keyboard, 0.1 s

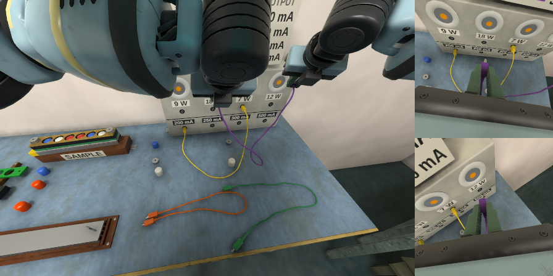R 256 184 407, 17 76 63, 96 0 -26, 12. L 26 180 322, -1 71 70, 100 0 1, 12. Base. Head 0 46. Camera 459, 0 72 70, 100 0 0

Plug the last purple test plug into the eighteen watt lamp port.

R> x12 L> x12 B 0 -5 -0.3
